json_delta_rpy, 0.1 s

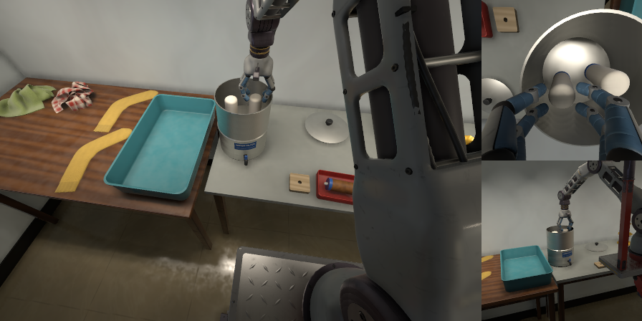R 840 226 271, 1 0 -100, -2 100 0, 45, tips 18 -31 146, 18 30 147, -18 30 146, -18 -30 147. Base. Camera 228 200 729, 57 8 -82, 13 -99 0

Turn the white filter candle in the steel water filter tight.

{"arm": {"rotation": {"roll": -0.2, "pitch": 0.0, "yaw": 11.9}}}
